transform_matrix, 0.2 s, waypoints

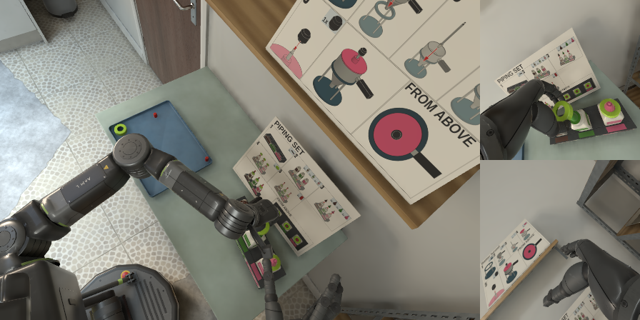R 530 -124 553, 63 77 11, 73 -63 26, 96, tips 15 -12 123, 21 106 124, 4 106 125, -13 107 122, -28 104 102. L 605 14 233, 2 -13 -99, -98 -19 0, 40, tips 15 -17 124, 24 -71 125, 6 -73 125, -10 -43 56, -22 -42 51. Base. Camera 359 -83 1067, 30 34 -89, 88 -45 13
right matrix: -0.270 0.730 0.628 0.530 0.078 -0.634 0.770 -0.124 0.960 0.257 0.114 0.553; gripper: 0.096; thumb: 0.015 -0.012 0.123; index: 0.021 0.106 0.124; middle: 0.004 0.106 0.125; ring: -0.013 0.107 0.122; little: -0.028 0.104 0.102
left matrix: 0.189 -0.982 0.021 0.605 -0.973 -0.190 -0.132 0.014 0.134 0.004 -0.991 0.233; gripper: 0.040; thumb: 0.015 -0.017 0.124; index: 0.024 -0.071 0.125; middle: 0.006 -0.073 0.125; ring: -0.010 -0.043 0.056; little: -0.022 -0.042 0.051
base: 0.000 0.000 0.000

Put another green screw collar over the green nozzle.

right matrix: -0.270 0.730 0.628 0.531 0.079 -0.633 0.770 -0.123 0.960 0.257 0.113 0.553
left matrix: 0.165 -0.986 0.026 0.606 -0.976 -0.167 -0.140 0.010 0.143 -0.002 -0.990 0.219; gripper: 0.025; thumb: 0.017 -0.040 0.119; index: 0.023 -0.061 0.123; middle: 0.006 -0.061 0.122; little: -0.021 -0.042 0.051
